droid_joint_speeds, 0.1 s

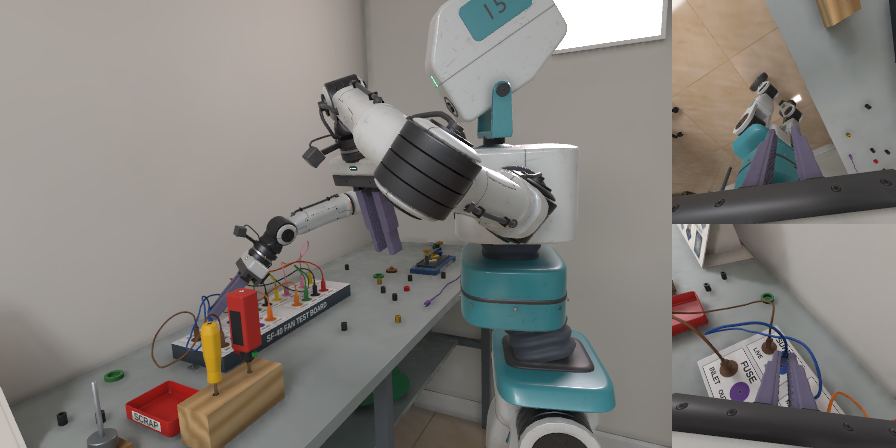R joints 85 7 -101 54 77 -34 22, 722 48 939, 58 40 -71, 57 -82 0, 11. L joints 127 68 -91 126 137 -99 121, 256 215 1149, -18 -24 -95, 81 -59 0, 24. Torso joints 391. Base. Camera 115 989 1324, 28 -94 -17, -96 -28 -6

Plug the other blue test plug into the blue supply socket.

[0.00, 0.00, 0.00, 0.00, 0.00, 0.00, 0.00, 1.00, 0.00, 0.00, 0.00, 0.00, 0.00, 0.00, 0.00, 0.81, 0.000, 0.000, 0.000, 0.00]
